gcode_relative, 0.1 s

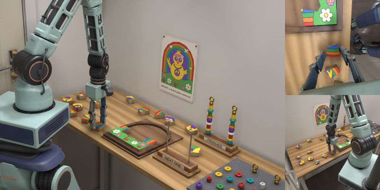R 319 -115 36, 0 0 -100, -97 25 0, 55. Base. Camera -1116 -807 848, 87 30 -39, 34 -94 4

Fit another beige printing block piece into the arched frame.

G91 G1 X0.1 Y0.0 Z-0.3 A0.0 B0.0 C0.0 S43.0
